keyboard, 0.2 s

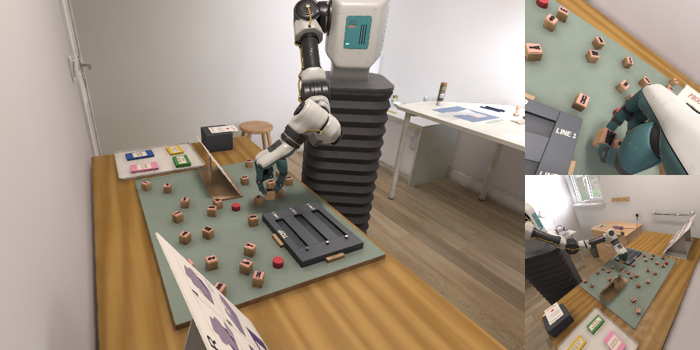R 27 443 821, 0 100 0, -97 0 -22, 9, tips 15 30 124, 15 62 125, 7 45 63, -10 43 56, -22 42 51. Base. Camera 534, 1 44 90, 100 -2 0

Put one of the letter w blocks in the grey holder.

> x9 B -16 1 5.8
